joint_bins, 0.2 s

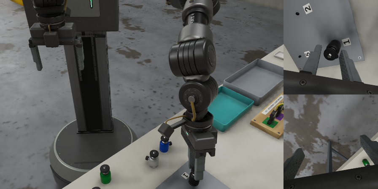R joints 136 -9 -130 103 -34 35 -157, 457 12 218, 0 0 -100, 0 100 0, 110. L joints 96 26 -124 54 -56 13 -141, 718 374 57, 25 4 -97, -96 -8 -25, 36. Torso joints 691. Camera 1117 202 576, -81 6 -58, 6 100 2

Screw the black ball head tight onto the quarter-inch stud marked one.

128 128 128 128 128 128 128 255 121 130 150 122 115 115 195 83 128
